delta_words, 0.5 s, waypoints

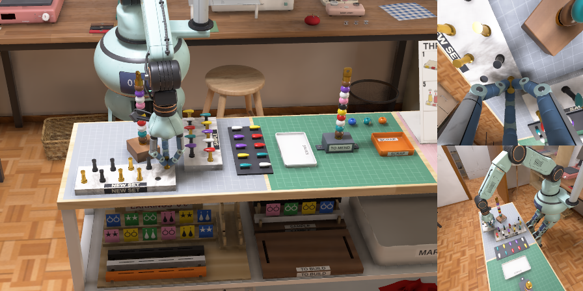R -129 917 1356, -1 100 1, 76 0 65, 4, tips 0 -9 146, 10 6 146, -8 4 146. Base. Camera 965, 1 54 84, 100 -1 0

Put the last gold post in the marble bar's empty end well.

R up 1 open 7t500495500i504502500m496502500 B500500500
